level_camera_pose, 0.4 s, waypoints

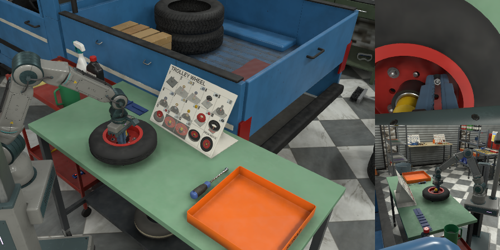R -270 985 1279, 0 100 0, -47 0 -88, 9. Base. Camera 1939, 1 57 82, 100 -1 0
R432746570500600500453500412009 B500500500

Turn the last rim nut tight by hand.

R432746569500600500428500431000
